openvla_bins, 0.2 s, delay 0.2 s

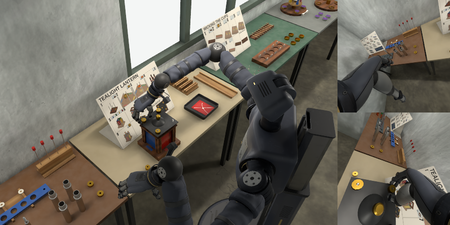R -120 33 1534, 1 71 71, -92 28 -27, 27, tips 15 26 124, 24 68 126, 6 68 125, -10 40 65, -22 39 59. L -93 270 1065, 0 71 70, 97 18 -18, 96, tips 15 12 123, 21 -106 124, 4 -106 125, -13 -107 122, -28 -104 102. Base. Camera 1287, 0 -71 -70

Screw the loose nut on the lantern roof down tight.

128 127 128 129 79 80 71 128 128 128 128 128 128 128 128 128 128 128 128 128 128 128 128 128 128 128 128 128 255 128 128 128 128 128 128 128 128 128 128 128 128 128 128 128 128 128 128
